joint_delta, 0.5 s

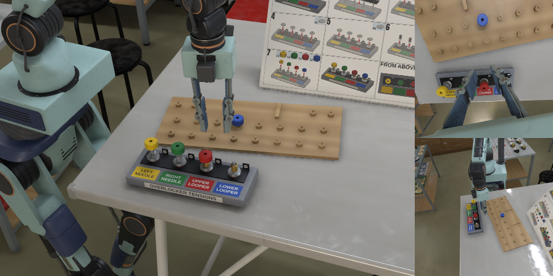R joints -10 22 -17 101 7 58 62, 504 -33 109, 0 0 -100, 95 31 0, 35. Torso joints 397. Base. Camera 1003 -885 870, -40 66 -63, 88 46 -8

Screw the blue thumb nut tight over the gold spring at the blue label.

R544487619509451496021500
